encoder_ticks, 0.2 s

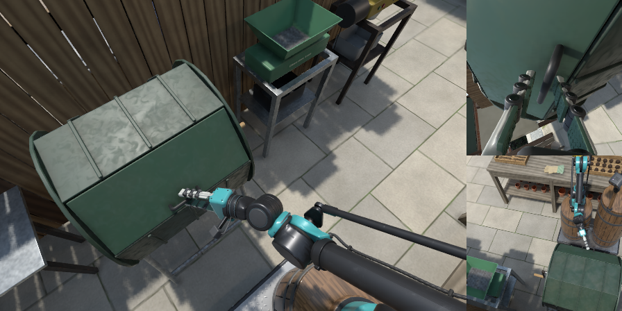R joints -100 6 134 40 34 61, 8 574 998, -50 75 -43, 0 -50 -87, 30. Camera -14 295 1693, 28 39 -88, 79 -61 -2
908,2112,3572,2500,2437,2743,30

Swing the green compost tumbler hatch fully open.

907,2116,3573,2497,2437,2746,30
